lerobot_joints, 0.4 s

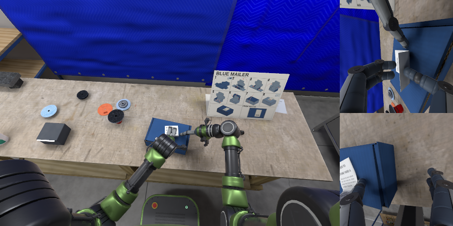R joints 4 -6 103 57 -86 97, 460 -115 978, 11 29 -95, -17 -94 -31, 126, tips 0 -75 145, 12 74 147, -12 74 147. L joints -38 -12 116 -7 -90 27, 461 7 1030, 81 -15 -57, -56 10 -82, 14, tips 0 22 129, 12 -9 131, -12 -10 131. Torso joints 800. Base. Head 3 57. Camera 102 3 1792, 54 3 -84, 5 -100 0
{"right_j1.pos": 4.3, "right_j2.pos": -6.0, "right_j3.pos": 102.9, "right_j4.pos": 57.2, "right_j5.pos": -86.2, "right_j6.pos": 97.0, "right_grip.pos": 100, "right_thumb_x.pos": 0.0, "right_thumb_y.pos": -75.5, "right_thumb_z.pos": 145.4, "right_index_x.pos": 11.5, "right_index_y.pos": 74.1, "right_index_z.pos": 146.8, "right_middle_x.pos": -11.5, "right_middle_y.pos": 74.2, "right_middle_z.pos": 146.8, "left_j1.pos": -38.4, "left_j2.pos": -11.5, "left_j3.pos": 115.9, "left_j4.pos": -7.2, "left_j5.pos": -90.5, "left_j6.pos": 27.3, "left_grip.pos": 11, "left_thumb_x.pos": 0.0, "left_thumb_y.pos": 22.1, "left_thumb_z.pos": 128.9, "left_index_x.pos": 11.5, "left_index_y.pos": -8.9, "left_index_z.pos": 130.8, "left_middle_x.pos": -11.5, "left_middle_y.pos": -9.8, "left_middle_z.pos": 130.5, "t1.pos": 799.9, "forward.pos": 0.0, "left.pos": 0.0, "turn_left.pos": 0.0, "pan.pos": 2.9, "tilt.pos": 57.3}

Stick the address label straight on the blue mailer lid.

{"right_j1.pos": 4.3, "right_j2.pos": -6.0, "right_j3.pos": 99.9, "right_j4.pos": 57.3, "right_j5.pos": -84.6, "right_j6.pos": 94.5, "right_grip.pos": 96, "right_thumb_x.pos": 0.0, "right_thumb_y.pos": -74.7, "right_thumb_z.pos": 145.6, "right_index_x.pos": 11.5, "right_index_y.pos": 73.6, "right_index_z.pos": 146.1, "right_middle_x.pos": -11.5, "right_middle_y.pos": 73.6, "right_middle_z.pos": 146.3, "left_j1.pos": -38.3, "left_j2.pos": -11.4, "left_j3.pos": 115.6, "left_j4.pos": -7.2, "left_j5.pos": -90.3, "left_j6.pos": 27.3, "left_grip.pos": 7, "left_thumb_x.pos": 0.0, "left_thumb_y.pos": 18.7, "left_thumb_z.pos": 127.9, "left_index_x.pos": 11.5, "left_index_y.pos": -4.7, "left_index_z.pos": 129.3, "left_middle_x.pos": -11.5, "left_middle_y.pos": -5.5, "left_middle_z.pos": 129.1, "t1.pos": 799.7, "forward.pos": 0.0, "left.pos": -0.1, "turn_left.pos": 0.0, "pan.pos": 2.9, "tilt.pos": 57.3}
